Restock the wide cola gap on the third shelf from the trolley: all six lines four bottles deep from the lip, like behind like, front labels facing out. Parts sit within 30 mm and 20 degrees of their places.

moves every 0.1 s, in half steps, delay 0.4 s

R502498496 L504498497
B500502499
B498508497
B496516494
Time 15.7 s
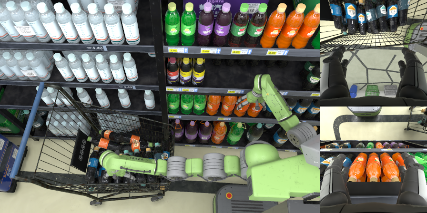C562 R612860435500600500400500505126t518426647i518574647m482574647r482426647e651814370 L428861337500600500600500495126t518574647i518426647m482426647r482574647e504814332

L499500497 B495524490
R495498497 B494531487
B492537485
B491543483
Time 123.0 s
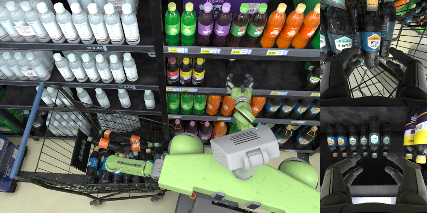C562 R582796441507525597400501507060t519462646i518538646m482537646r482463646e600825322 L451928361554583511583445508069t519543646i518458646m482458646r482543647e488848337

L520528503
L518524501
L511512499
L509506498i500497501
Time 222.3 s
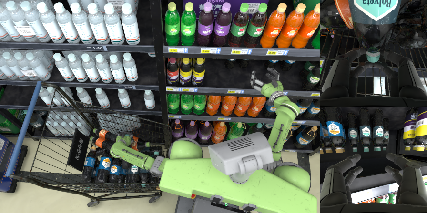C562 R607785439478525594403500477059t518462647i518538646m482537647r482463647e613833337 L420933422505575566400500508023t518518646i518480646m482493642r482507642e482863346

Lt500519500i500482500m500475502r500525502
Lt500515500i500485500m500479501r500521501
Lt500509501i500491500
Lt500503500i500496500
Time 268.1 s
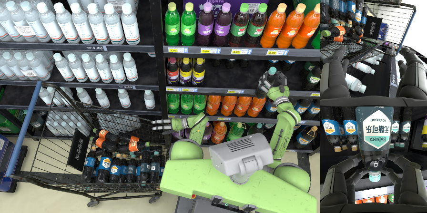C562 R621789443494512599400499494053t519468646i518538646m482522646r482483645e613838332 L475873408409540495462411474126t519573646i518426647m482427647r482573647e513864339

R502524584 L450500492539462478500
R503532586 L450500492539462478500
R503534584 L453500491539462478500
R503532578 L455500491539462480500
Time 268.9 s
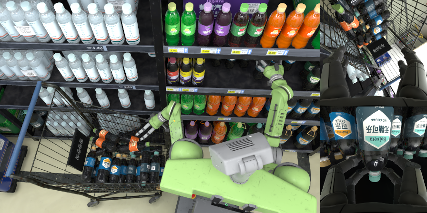C562 R624796477494512599400499494053t519468646i518538646m482522646r482483645e616832352 L456875407433572484470454417126t519573646i518426647m482427647r482573647e509860347

R498508522 L463502483535460481500e479492502
R500514521 L465502484535458481500e478492498
R500516515 L464500486535458479500e478490498
L466500486535458479500
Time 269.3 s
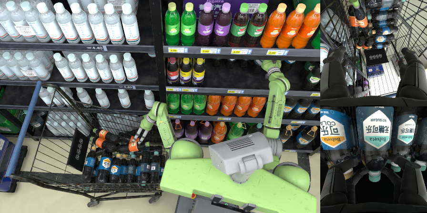C562 R625801490494512599400499494053t519468646i518538646m482522646r482483645e617829360 L447876405449585488492482402126t519573646i518426647m482427647r482573647e504857348

R501516504 L469500485533456478500
L471498484531456478500
L472496482529456477500
L472496480529456477500
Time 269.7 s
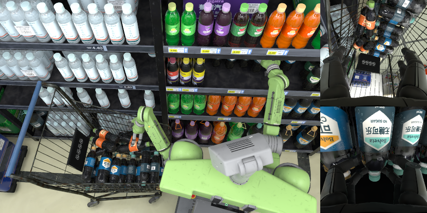C562 R625800493494512599400499494053t518468646i518538646m482522646r482483645e617827363 L439877402465594499522507403126t519573646i518426647m482427647r482573647e500855348

R502516501500500500500 L472492480532456476500
L473490478530458475500
R502514501 L475488477530458475500
L477486477528456475500
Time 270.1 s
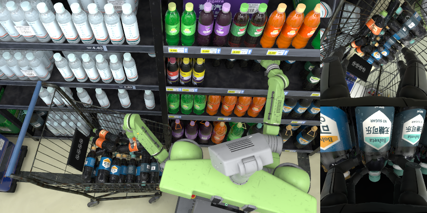C562 R625801494494512599400499494053t518468646i518538646m482522646r482483645e617826363 L433877400480597512554521418126t519573646i518426647m482427647r482573647e496852346

L478484475528456473500
L478482473528458473500e490492483
L480482474525462476500e490498483
L482480476523464477500
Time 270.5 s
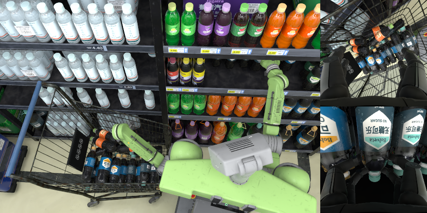C562 R625801494494511599400499494053t518468646i518538646m482522646r482483645e617827363 L427876395492595531583523449126t519573646i518426647m482427647r482573647e492848341

L486484482519472483500
L492488485514482487500
R502514501 L496494491506490493500
L499496496503496497500
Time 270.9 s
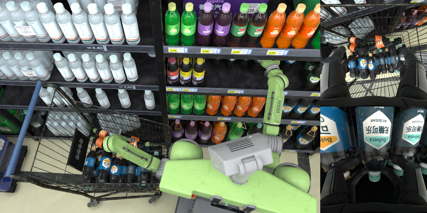C562 R625801494494511599400499494053t518468646i518538646m482522646r482483645e617827363 L422872391498588547597513480126t519573646i518426647m482427647r482573647e490847338

hold
L502498499
hold
hold
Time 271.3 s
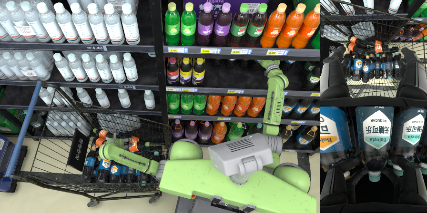C562 R625801494494511599400499494053t518468646i518538646m482522646r482483645e617827363 L420870389499584554600506493126t519573646i518426647m482427647r482573647e490846337

R502502501
R503492505
R506492514
R509498521
R507506512
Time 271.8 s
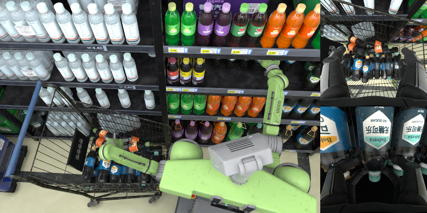C562 R625801494494511599400499494053t518468646i518538646m482522646r482483645e617827363 L420870389499584555600505493126t519573646i518426647m482427647r482573647e490846337

R504514501
R501516498
hold
hold
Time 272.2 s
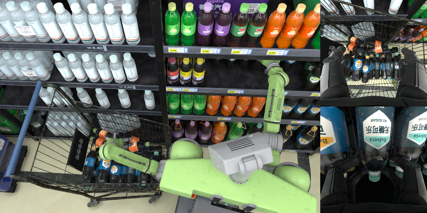C562 R626800498494512599400499494053t519468646i518538646m482522646r482483645e617824366 L421870389499584555600505493126t519573646i518426647m482427647r482573647e490846337

hold
hold
hold
hold
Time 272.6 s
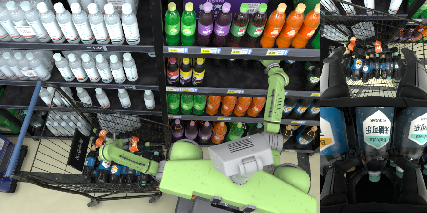C562 R626801497494511599400499494053t518468646i518538646m482522646r482483645e617825366 L420870388499584555600505493126t519573646i518426647m482427647r482573647e490846337

hold
R502498499500500500500
hold
hold
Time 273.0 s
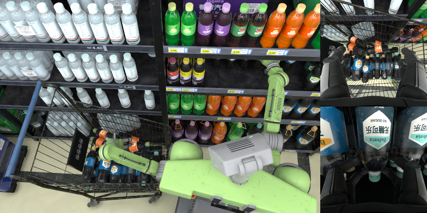C562 R626801497494511599400499494053t518468646i518538646m482522646r482483645e617825366 L420870388499584555600505493126t519573646i518426647m482427647r482573647e490846337

hold
hold
R501496496
hold
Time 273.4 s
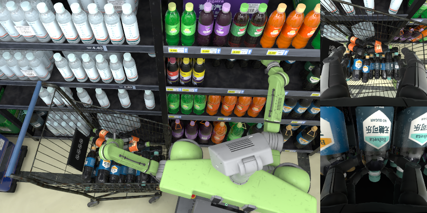C562 R626801498494511599400499494053t518468646i518538646m482522646r482483645e618825366 L420870389499584555600505493126t519573646i518426647m482427647r482573647e490846337

hold
hold
R501496496t500537485i501450478m501455471r501538479
hold
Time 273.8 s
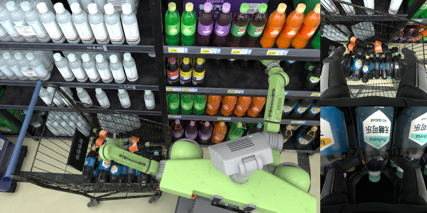C562 R626801497494511599400499494053t518468646i518537646m482522646r482483645e617825366 L420870389499584555600505493126t519573646i518426647m482427647r482573647e490846337

hold
hold
Rt499535486i501452480m501457474r501537480 Lt500499500
R501498498t500518495i501475494m501477490r501519492 L503506497499508504500t500493500i500506500m500506500r500495500
Rt501500500i500500501m500499500r500501500 L506516493500520506500t500488500i500511500m500512500r500489500
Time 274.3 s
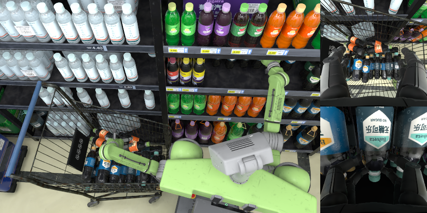C562 R626800497494511599400499494053t519468646i518537646m482521646r482483645e618825365 L421870389499584555600505493126t519573646i518426647m482427647r482573647e490846337

Rt500499500i500501500m500501500r500499500 L507528490499532510500t500489500i500511499m500511499r500489499
Rt500499500i500501500m500501500r500499500 L510538488501540513500t500492500i500510499m500511499r500490499
Rt499499500i500501500m500501500r500499500 L511546489500548516500t500494500i500511500m500511500r500490500
Rt500498500i500502500m500502500r500498500 L513550489499554518500t500496500i500512500m500513500r500488500
Rt500494500i500505500m500511500r500488500 L514550487499556518500t500495500i500512500m500512500r500488500
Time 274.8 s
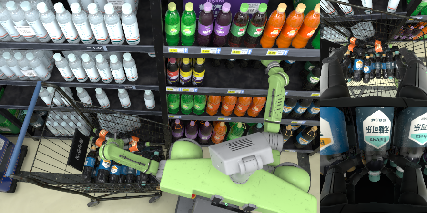C562 R626800497494511599400499494057t519466646i518540646m482524646r482481646e617825365 L421872388502584555598508484112t519563647i518435647m482436647r482565647e490847336

R503502497t500493500i500506500m500512500r500483500 L513548489500556516500t500494500i500505500m500505500r500496500
R503504482498500499500t499493500i500506500 L514548487500556516500t500492500i500505500m500503500r500495500
R503504466i500504500r500492500 L513548489500558516500t500491500m500502500
R501498446 L512546487499556518500t500495500i500515499m500515499r500486499
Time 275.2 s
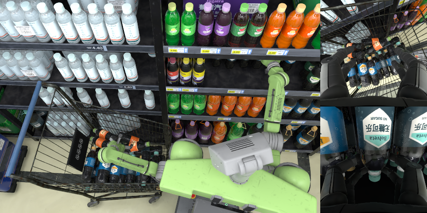C562 R626800497494511599400499494060t519465646i518541646m482525646r482480646e617825366 L423881386510585552587518455093t519556647i518447647m482448646r482553647e489850336

R496490432 L512544487500556516500t500502500i500501500m500501500r500498500
R488490416i500498500 L514542487500556516500t500502500i500500501m500499500r500499500
R479494403t500502500i500496500 L514540485500558516500t500498500i500494500m500494500r500505500
R471498390t500504500i500494500 L514538485500558515500i500497500m500497500
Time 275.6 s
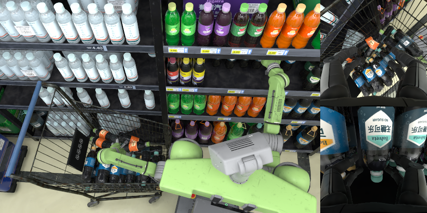C562 R626801493494512599400499494073t518457646i518547646m482536646r482463646e617828361 L427893384521587545555528421074t519546647i518456646m482456646r482545647e487853337

R468498383t500506500i500494500 L513536485501558513500
R469498381i500495500 L513536483501556513500
R464498384500500500500i500495500 L514536481501556511500
R449506401498502501500 L514534481499558510500
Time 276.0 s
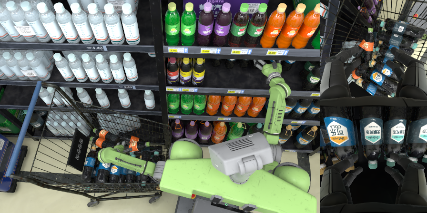C562 R623800478494512599400499494073t518457646i518546646m482537646r482463646e615834351 L429901381527589536520531407072t519546647i518458647m482458646r482542647e486855338

R430516422494506500500 L514534481500558508500
R407528453490510499500 L511532482500558508500
R394534477486512498500 L511534482500560506500
R397534490485510500500 L511532482499560504500
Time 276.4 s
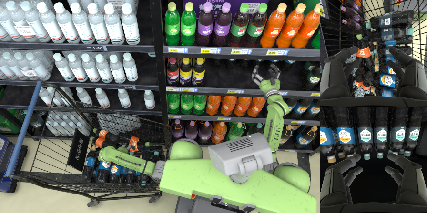C562 R616800454495512599400500495061t518462646i518540646m482537646r482463646e611841333 L432909378532592524478532408072t519544647i518456647m482457646r482544646e485858339

R413528492489510501500 L512532480499558504500
R436522492492508500500 L510530480499558504500
R458514493 L512530480499558504500
R479506494498502499500 L511530482499558502500
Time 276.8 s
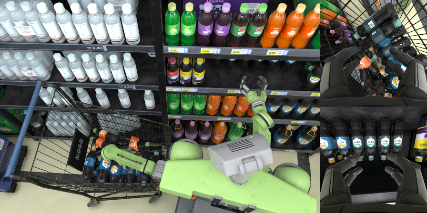C562 R596806442502520598400500502059t518463646i518538646m482537646r482463646e603843323 L434918373534594508435530430072t519544647i518456647m482457646r482544646e485861341

R493502496498500499500 L511530482498558501500
L509526484498554501500
L508522486498548501500
L505516489500536500500
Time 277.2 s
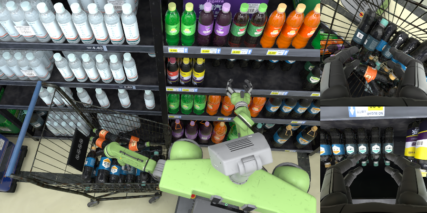C562 R584810442507525597400500507059t518463646i518538646m482537646r482463646e600843324 L436924370533594494414528458072t519544647i518456647m482457646r482544646e486863342

L505510491500524500500
L502504494500512500500
hold
hold
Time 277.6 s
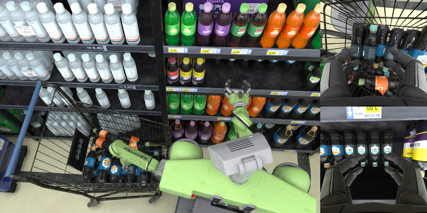C562 R583811441507525596400501507059t518463646i518538646m482537646r482463646e599843325 L438930366528594481404527494072t519544647i518456647m482457646r482544646e489865343

hold
hold
hold
hold
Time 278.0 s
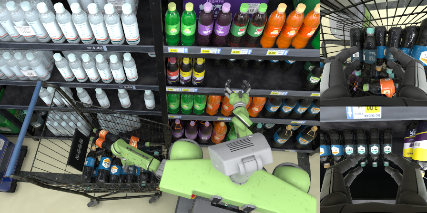C562 R583811441507525596400501507059t518463646i518538646m482537646r482463646e599843325 L438931365526594478404528505072t519544647i518456647m482457646r482544646e490866343

hold
hold
hold
hold
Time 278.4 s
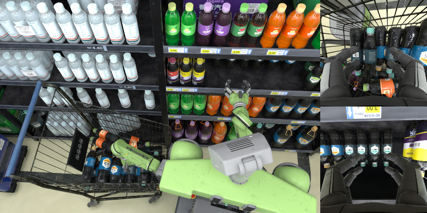C562 R583811441507525596400501507059t518463646i518538646m482537646r482463646e599843325 L438931365526594478404527504072t519544647i518456647m482457646r482544646e490866343

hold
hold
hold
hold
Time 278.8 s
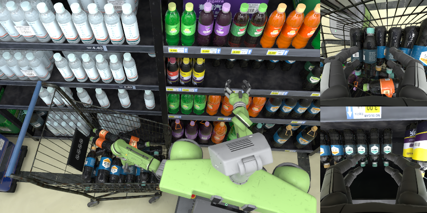C562 R583811441507525596400501507059t518463646i518538646m482537646r482463646e599843325 L438931365526594478404527504072t519544647i518456647m482457646r482544646e490866343

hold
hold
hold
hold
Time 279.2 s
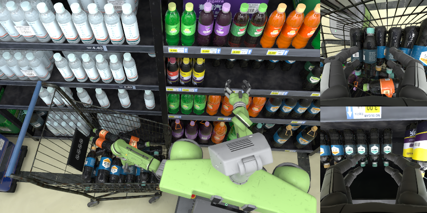C562 R583811441507525596400501507059t518463646i518538646m482537646r482463646e599843325 L438931365526594478404527504072t519544647i518456647m482457646r482544646e490866343

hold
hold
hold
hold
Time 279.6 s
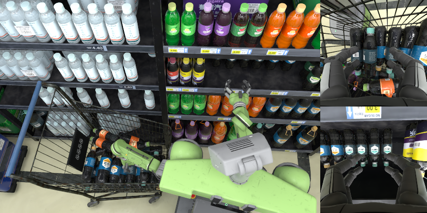C562 R583811441507525596400501507059t518463646i518538646m482537646r482463646e599843325 L438931365526594478404527504072t519544647i518456647m482457646r482544646e490866343

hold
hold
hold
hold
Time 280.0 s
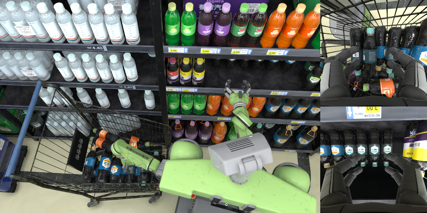C562 R583811441507525596400501507059t518463646i518538646m482537646r482463646e599843325 L438931365526594478404527504072t519544647i518456647m482457646r482544646e490866343

L507510512
L513522529
L520534547502502501500
L525542559
L528546564504500501500
L525546561
L523548544
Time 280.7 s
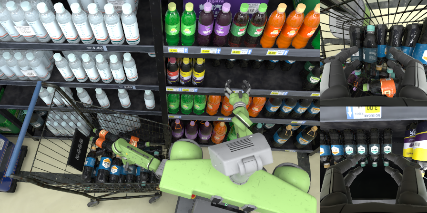C562 R583811441507525596400501507059t518463646i518538646m482537646r482463646e599843325 L439935369526594478404527504072t519544647i518456647m482457646r482544646e489866345

L520546524
L517542507
L512534495
L506520493
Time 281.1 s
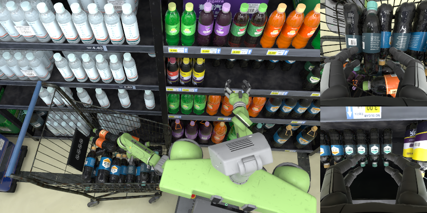C562 R583811442507525596400501507059t518463646i518538646m482537646r482463646e599843325 L444943381526594478404527505072t519544647i518456647m482457646r482544646e488865349

L503506497502500501500
hold
hold
L501498496
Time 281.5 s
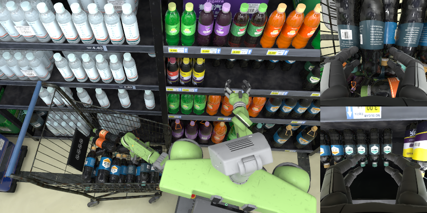C562 R583811441507525596400501507059t518463646i518538646m482537646r482463646e599843325 L448953384526594479404527505072t519544647i518456647m482457646r482544646e487865351

L501502496
L504508495
L504508495
L503508497
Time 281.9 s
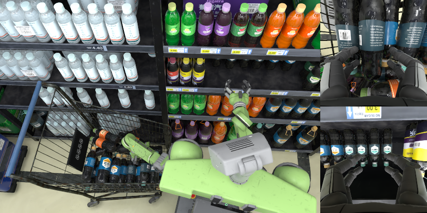C562 R583811441507525596400501507059t518463646i518538646m482537646r482463646e599843325 L448954384526594479404527505072t519544647i518456647m482457646r482544646e487865351

L501508498
L499508498
L499510498
R501500498 L499512498500500500500m500500501
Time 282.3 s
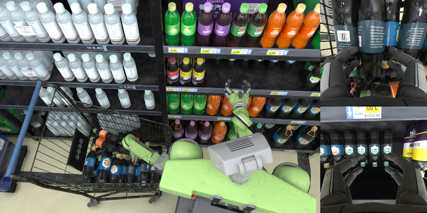C562 R583811441507525596400501507059t518463646i518538646m482537646r482463646e599843325 L448955383526594480404527505072t519544647i518456647m482457646r482544646e487865351

L499514498m500501501
L501514496i500503500
Li500505500m500504501
L504510495i500506500m500506501
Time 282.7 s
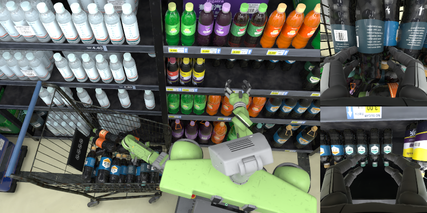C562 R583811441507525596400500507059t518463646i518538646m482537646r482463646e599843325 L448957383526594480404528505074t519544647i518454647m482454646r482544646e485864353

Li500507501m500506502
Li500508501m500507502
Li500509501m500508502
Li500510500m500509501
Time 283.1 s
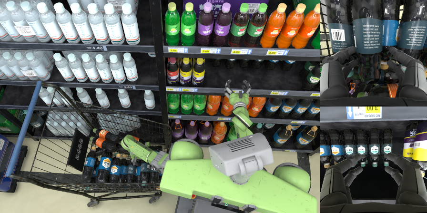C562 R583811441507525596400500507059t518463646i518538646m482537646r482463646e599843325 L447958383527594480404529505076t519544647i518452646m482452646r482544646e483863353

Lt500499500i500505500m500504501r500499500
Lt500494500i500501500m500501500r500493500
L504508495t500488500m500500501r500488500
L505508495t500488500i500501500m500501500r500488500
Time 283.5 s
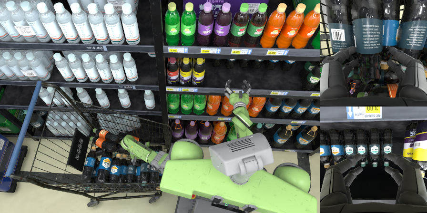C562 R583811441507525596400500507059t518463646i518538646m482537646r482463646e599843325 L447958383528594480405529505075t519544647i518452646m482453647r482544646e483863354

L507506496t500488500r500488501
L509506496t500488500m500501501r500488500
Lt500499500i500504501m500504501r500498500
Lt500492496i500520499m500520499r500486495
Lt500479490i500541492m500541492r500468485
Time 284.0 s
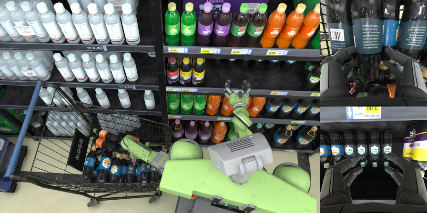C562 R583811441507525596400501507059t518463646i518538646m482537646r482463646e599843325 L447958383528594480404529505065t519532647i518451646m482451646r482532646e483863353

Lt500467484i500556482m500556482r500453474
L505506495
L503496497
L502480499
